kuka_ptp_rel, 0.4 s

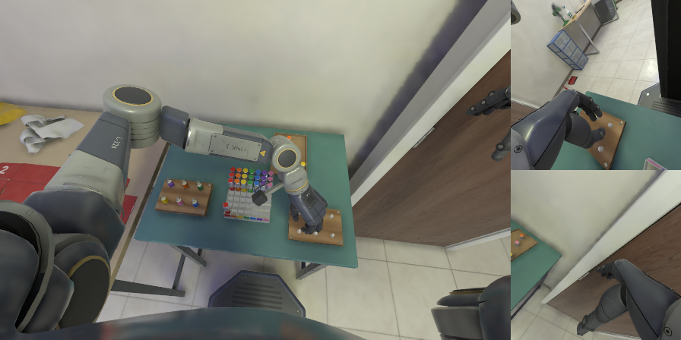R joints 82 74 -55 101 73 -90 8, 452 -421 1210, 0 0 -100, 100 0 0, 96, tips 15 -12 123, 21 106 124, 4 106 125, -13 107 122, -28 104 102. L joints 7 74 -109 84 -69 48 115, 309 -98 946, 0 1 -100, 61 79 0, 19, tips 15 -30 124, 24 -64 125, 7 -64 125, -10 -40 66, -22 -39 60. Torso joints 709. Base. Head 7 59. Camera 101 5 1555, 51 6 -86, 12 -99 0

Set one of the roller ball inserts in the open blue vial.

L: PTP_REL {A1 -2.38, A2 -3.56, A3 -0.64, A4 -4.57, A5 0.16, A6 -0.26, A7 -4.20}
L: GRIP(19.3)
